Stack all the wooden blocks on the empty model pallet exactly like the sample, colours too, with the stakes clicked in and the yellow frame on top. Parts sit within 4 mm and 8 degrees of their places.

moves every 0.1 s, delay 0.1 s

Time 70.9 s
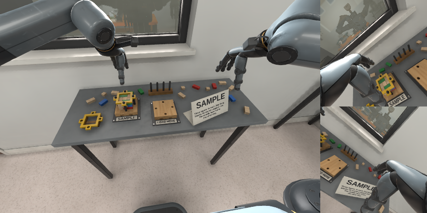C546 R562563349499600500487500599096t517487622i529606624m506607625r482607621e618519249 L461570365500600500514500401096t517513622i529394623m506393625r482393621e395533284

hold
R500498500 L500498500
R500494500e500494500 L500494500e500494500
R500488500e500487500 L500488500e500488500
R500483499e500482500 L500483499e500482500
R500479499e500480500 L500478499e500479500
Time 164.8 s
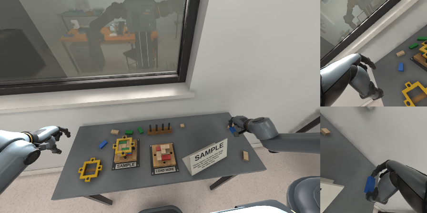C546 R603648349520598504497496600027t516517624i526576625m506544563r487542557e622538265 L388631317500600500513500401040t517493624i527415625m506457575r487459566e384588204

R447472503500501500500
R444481500500501500500e494499519
R441488498500501500500
R439494496500501500500
R440500492499502500500
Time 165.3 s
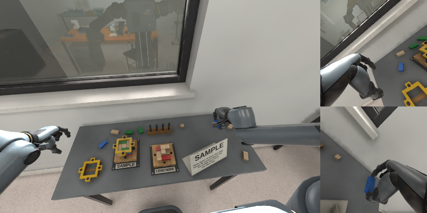C546 R574634350520598504498496600027t516517624i526576625m506544563r487542557e620536271 L388631317500600500513500401040t517493624i527415625m506457575r487459566e384588204

R439503491
R441506489500501499500e473515547
R441510486e467516548
R443512485500501500500e464520544
R443514484e459523541
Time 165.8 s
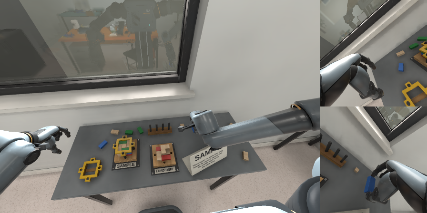C546 R542636343521598503501496600027t516517624i526576625m506544563r487542557e608543295 L388631317500600500513500401040t517493624i527415625m506457575r487459566e384588204

R444516482500501500500e455526537 Le500500501
R446518480t504514498m500501500r500501499e452530531
R448520478500501500500e450531525
R453520479e454528518
R460520480e459527511
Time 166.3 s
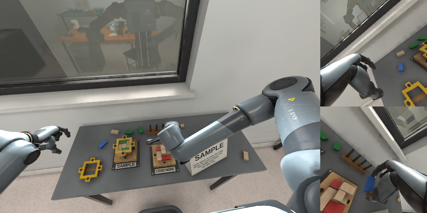C546 R512645333521598503503496600028t517516624i526576625m506545563r486543556e583558313 L388631317500600500513500401040t517493624i527415625m506457575r487459566e384588204

R470519484500501500500e468524505
R479517487e476519502
R488512492
R495509496
R498505499500500501500
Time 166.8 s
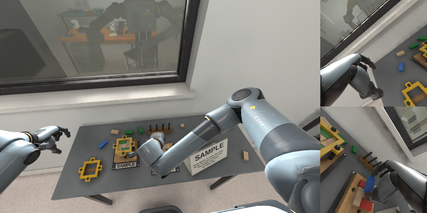C546 R497655325521598503505496600028t518516624i526576625m506545563r486543556e567569317 L388631317500600500513500401040t517493624i527415625m506457575r487459566e385588204

hold
hold
hold
hold
R500503500
R501507500500499500500t501514498i499487498
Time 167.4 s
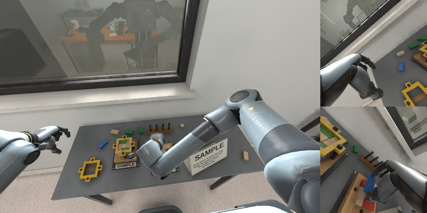C546 R496656325520598503505496600028t518516624i526576625m506545563r486543556e566570316 L388631317500600500513500401040t517493624i527415625m506457575r487459566e384588204

R501509499
R501509499
R502508500
R502507501
R502504500
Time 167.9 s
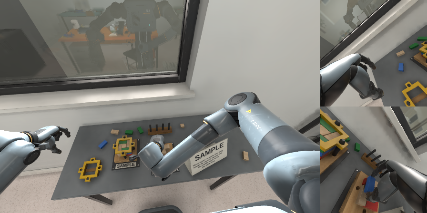C546 R497661325520598503504496600028t517517624i526576625m506545563r486543556e566573316 L388631317500600500513500401040t517493624i527415625m506457575r487459566e384588204

R501503499
hold
R500501500
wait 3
R500501500t501507499i499493499
Rt500499500i500499500
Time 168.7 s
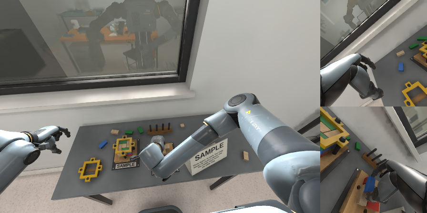C546 R497662325520598503504496600028t517517624i526576625m506545563r486543556e566574315 L388631317500600500513500401040t517493624i527415625m506457575r487459566e384588204

R500501500i500501500
Rt500499500i500502500
Rt500499500i500502500
Rt500497500i500503500
R500498500t501492500i501508500m500499504r500499504
R500496500t500487500i501513500m500498507r500497506
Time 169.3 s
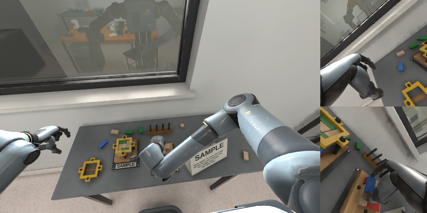C546 R497662325520598503504496600033t516513624i527580625m506545563r486543556e566574315 L388631317500600500513500401040t517493624i527415625m506457575r487459566e384588204

R500491500t500486500i501514500m500498507r500498507e500493502
R502485501i501509500m500500506r500499506e502488503
R508478506500502500500m500501505r500500504
R517474513500504500500r500500503
R530474520500505499500
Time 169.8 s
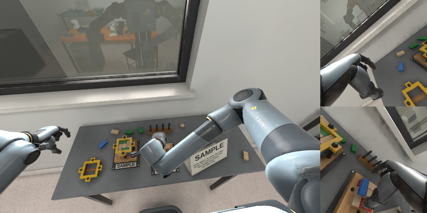C546 R500654327520598502506496600055t516497624i528595625m506544573r487540565e569569316 L388631317501600500513500401040t517493624i527415625m506457575r487459566e385588204

R541476524500506500500m500500501e536472493
R547480524500506500500
R550483523500506500500
R552485520500505500500
R554486518500506499500e539477474 Le500500501
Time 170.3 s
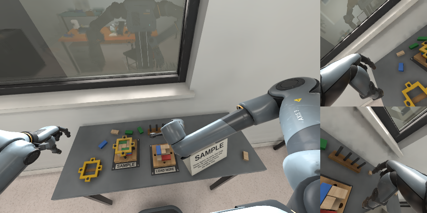C546 R523643339520598500516496599056t516497624i528595625m506544575r487540566e589556311 L388631317501600500513500401040t517493624i527415625m506457575r487459566e384588204

R555489513500506499500e536479472
R557491511500506500500e534479468
R558493506500506500500
R557494503500506500500
R558497498500506500500
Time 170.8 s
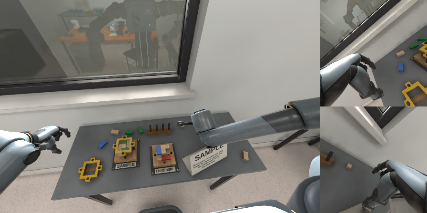C546 R554638345521598498527496596056t516497624i528595625m506544575r487540566e609545294 L388631317501600500513500401040t517493624i527415625m506457575r487459566e384588204

R558499495500506500500
R557502491500506499500
R557504488500506499500
R554507484500506500500
R553511480500506500500
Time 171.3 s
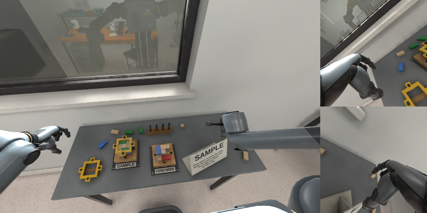C546 R586639341521598495538497593056t516497624i528595625m506544575r487540566e620539272 L388631317501600500513500401040t517493624i527415625m506457575r487459566e384588204

R551515477500505500500
R549520475500506500500
R543526474500506500500
R539531474500505500500
R529533479501504500500
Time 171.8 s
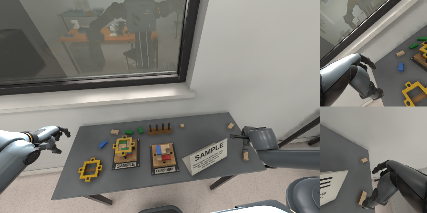C546 R611650328520598493547497588056t516497624i528595625m506544575r487540566e623535259 L388631317501600500513500401040t517493624i527415625m506457575r487459566e384588204

R521535483500504499500
R512531490500503499500
R506526494500502500500
R502517497
R501510499
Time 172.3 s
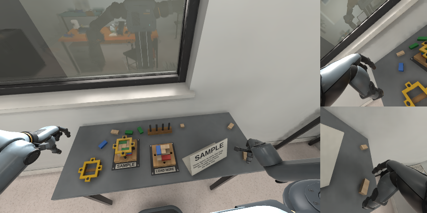C546 R620666321519598492552496585056t516497624i528595625m506544575r487540566e623542264 L388631317500600500513500401040t517493624i527415625m506457575r487459566e384588204

R500504500
R500501500
hold
hold
R500500500
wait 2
R501505501t501505500i500495500
R503509501t501511500i499490500
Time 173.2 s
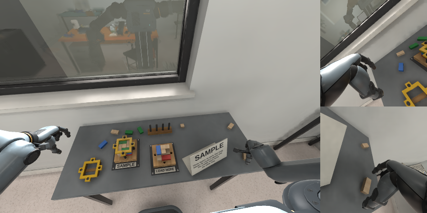C546 R620668321519598492552496585056t516497624i528595625m506544575r487540566e623544266 L388631317500600500513500401040t517493624i527415625m506457575r487459566e384588204

R503512501t500511500i499489500
R504512502t500511500i499489500
R502510501t500511500i499489500
R501506501t500510500i499490500
R501503500t500508500i500495500
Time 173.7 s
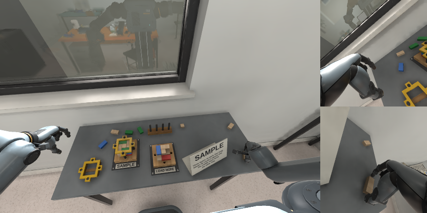C546 R621674322519598492552496585033t517512624i526579625m506544575r487540566e623548269 L388631317500600500513500401040t517493624i527415625m506457575r487459566e384588204

Rt500498500
Rt501502499i499492498m500500498r500500498
Rt501508499i499487498m500500497r500500497
Rt501511499m500500497
Rt502515498i499487498m500500497r500500497
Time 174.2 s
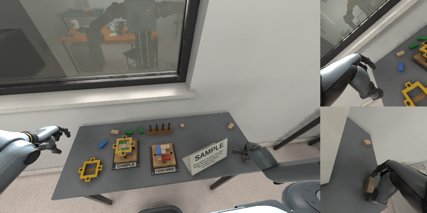C546 R621675322519598493552496585029t516514623i526574625m506544573r487540565e623549269 L388631317500600500513500401040t517493624i527415625m506457575r487459566e384588204

Rt502516498m500500497r500500497
Ri499486497m500500497
R500500500t502514498m500500497r500500497
R500495500
R500489500500499500500m500500497r500501497
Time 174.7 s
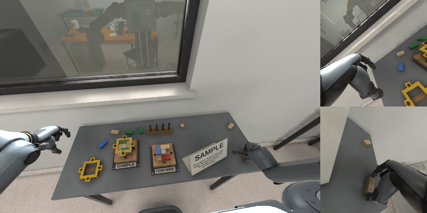C546 R621675322519598493552496585028t516515623i526574625m506544568r487540561e623549269 L388631317500600500513500401040t517493624i527415625m506457575r487459566e384588204

R499478501500498500500
R497467502500496500500m500500497r500501498
R492457506500492500500
R486452510500488500500
R479452516500484500500m500501499r500501499
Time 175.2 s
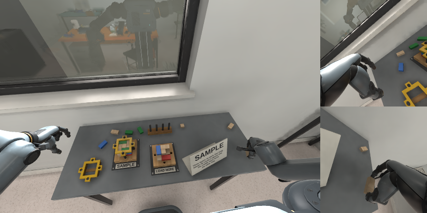C546 R620661323520598494546496589028t516515623i526574625m506544564r487542557e624539261 L388631317500600500513500401040t517493624i527415625m506457575r487459566e384588204

R471457520500481501500
R463465522500479501500
R458472522500478500500
R455480520500478500500
R452485518500477501500
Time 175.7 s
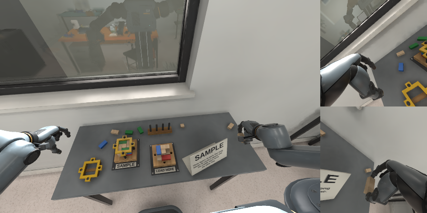C546 R605640333521598500516496599028t516515623i526574625m506545564r486543556e623530251 L388631317500600500513500401040t517493624i527415625m506457575r487459566e384588204

R449490515500477501500
R447495511500477500500
R446499507500477500500t504514499
R446502504500477501500
R446504500500477501500e497511525
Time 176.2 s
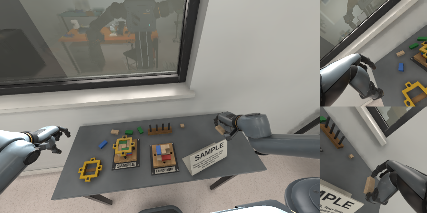C546 R575634341519598510468497595028t516515623i526574625m506545564r486543556e623534259 L388631317500600500513500401040t517493624i527415625m506457575r487459566e384588204

R447506496500478500500e495510528
R447508493500478500500e494511529
R447511489500478501500e491515530
R449512487500479501500
R449514484500479501500
